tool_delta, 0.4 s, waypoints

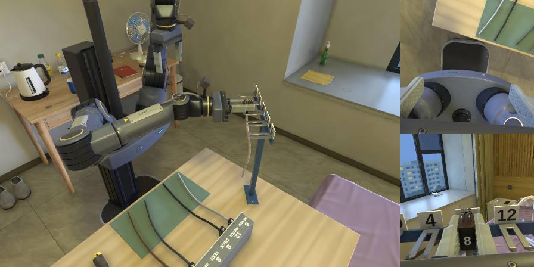R 157 412 674, 100 0 2, 2 -1 -100, 17. L -112 347 858, 0 100 0, -49 0 -87, 110. Base. Camera 858, 0 61 79, 100 0 0

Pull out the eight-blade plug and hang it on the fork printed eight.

R495501518500500500483 L500500500500500500500 B500500500
